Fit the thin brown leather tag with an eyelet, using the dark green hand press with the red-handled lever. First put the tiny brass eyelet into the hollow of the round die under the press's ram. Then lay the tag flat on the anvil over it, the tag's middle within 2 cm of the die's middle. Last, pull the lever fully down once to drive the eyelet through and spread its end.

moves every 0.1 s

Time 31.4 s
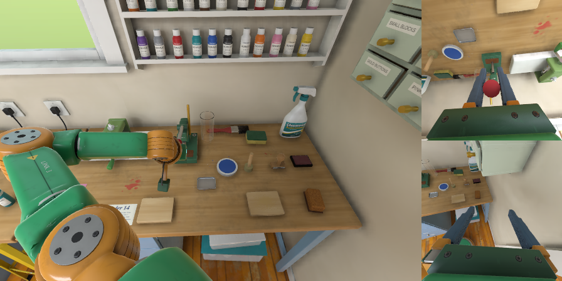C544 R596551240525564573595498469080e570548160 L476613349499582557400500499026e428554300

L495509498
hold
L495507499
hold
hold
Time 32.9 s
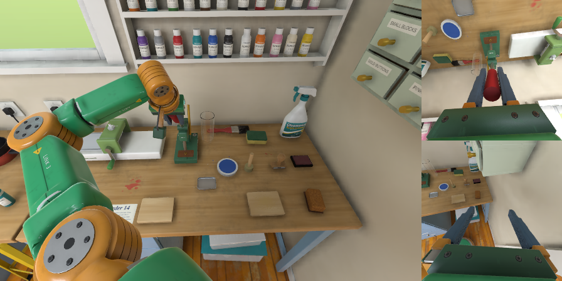C544 R596551240525564573595498469080e570548160 L476587367499584555400499499026e433551306

L496476536
L497480536e518490512
L497484533
L497488530
L497491524505500500500
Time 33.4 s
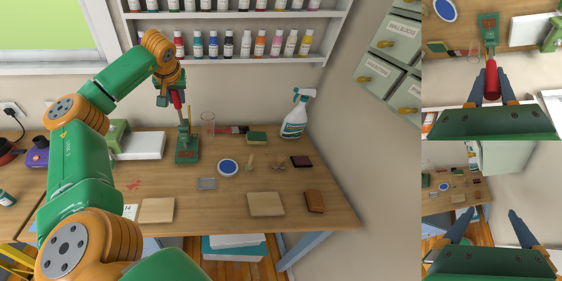C544 R596552240525564573595498469080e570548160 L476579384499583555400500499026e445547314

L498495518
L498497511
L498498507
hold
hold
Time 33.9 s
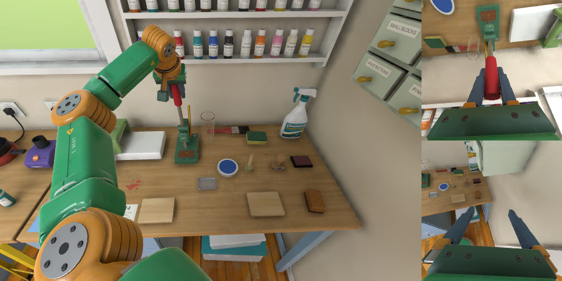C544 R596552240525564573595498469080e570548160 L476578388499582557400500499026e448546315

hold
hold
L499500499501500500528
hold
L499500497
L499499494
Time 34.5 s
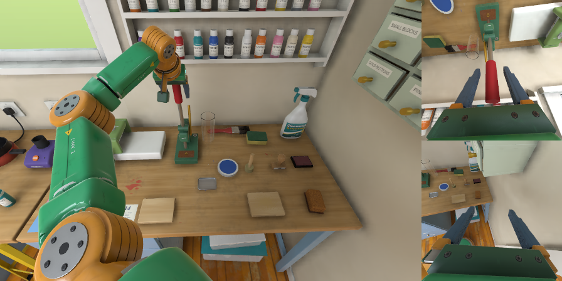C544 R596552240525564573595498469080e571548159 L476578387499582557400500499054e447547314

L500497485
L501496474
L501494462
L500493456
L500494463
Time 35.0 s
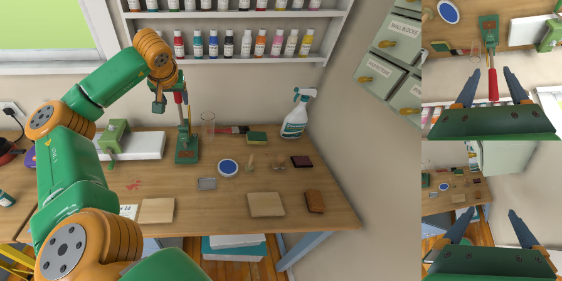C544 R596552240525564573595498469080e571548160 L476575372499581559400500499054e439549309

L500497474
L500499487
hold
hold
hold
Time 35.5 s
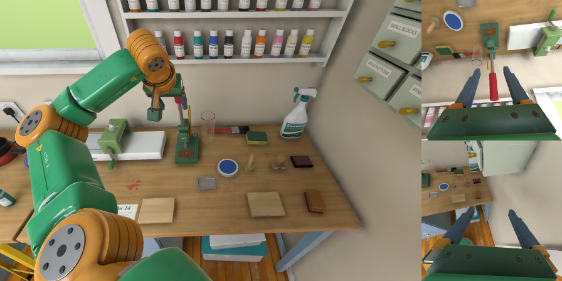C544 R596552240525564573595498469080e571548160 L476574366499581558400500499054e437549308

L499500498
hold
hold
hold
hold
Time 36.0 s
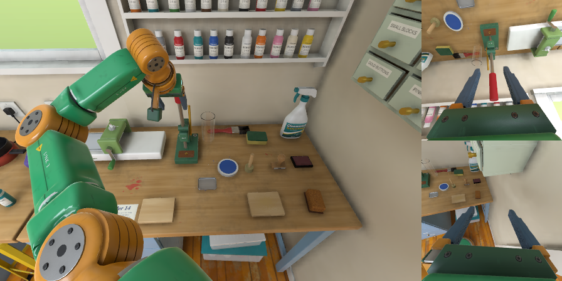C544 R596552240525564573595498469080e571548160 L476574366499582558400500499054e437549308

hold
hold
hold
hold
hold
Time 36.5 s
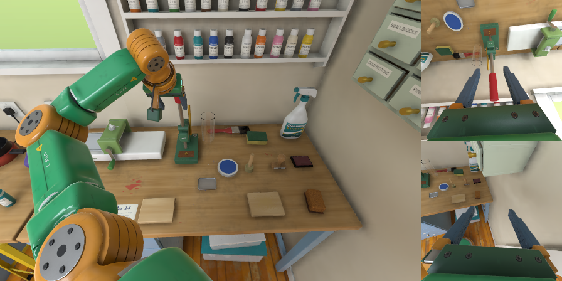C544 R596552240525564573595498469080e571548160 L476574365499582558400500499054e437549308

done
